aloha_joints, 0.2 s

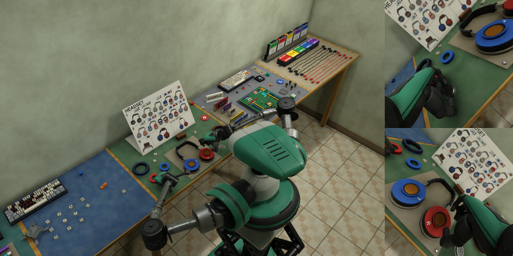R joints 114 57 -113 128 53 -59 70, 475 -122 58, 3 0 -100, 97 24 3, 29, tips 16 17 107, 16 77 108, 7 44 72, -10 40 62, -21 39 57. L joints 89 71 -97 125 48 -52 54, 474 193 -4, 0 -1 -100, -96 27 -1, 20, tips 17 -22 107, 17 -70 107, 6 -43 70, -10 -40 62, -21 -40 56. Torso joints 221. Base. Camera -372 787 1426, 53 -49 -70, -68 -73 0
[1.545, 1.236, -1.694, 2.190, 0.834, -0.910, 0.935, 0.21, 0.017, -0.022, 0.107, 0.017, -0.070, 0.107, 0.006, -0.043, 0.070, -0.010, -0.040, 0.062, -0.021, -0.040, 0.056, 1.994, 0.990, -1.978, 2.240, 0.921, -1.031, 1.229, 0.30, 0.016, 0.017, 0.107, 0.016, 0.077, 0.108, 0.007, 0.044, 0.072, -0.010, 0.040, 0.062, -0.021, 0.039, 0.057, 0.221, 0.000, 0.000, 0.000]

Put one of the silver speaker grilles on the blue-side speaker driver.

[1.553, 1.239, -1.687, 2.196, 0.849, -0.921, 0.928, 0.05, 0.017, -0.026, 0.105, 0.018, -0.063, 0.105, 0.006, -0.043, 0.067, -0.010, -0.040, 0.059, -0.020, -0.040, 0.054, 1.995, 0.992, -1.977, 2.241, 0.923, -1.032, 1.228, 0.30, 0.016, 0.017, 0.107, 0.016, 0.076, 0.107, 0.007, 0.044, 0.074, -0.010, 0.041, 0.063, -0.021, 0.039, 0.058, 0.221, 0.000, 0.000, 0.000]
